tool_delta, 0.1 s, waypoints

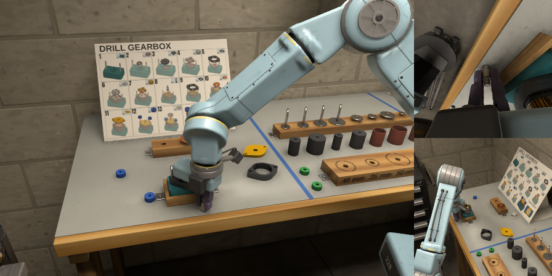R 5 480 540, 0 100 0, -83 0 56, 11. Base. Camera 506, 1 50 87, 100 -1 0

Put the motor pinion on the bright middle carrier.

R500501479500500500490 B500500500
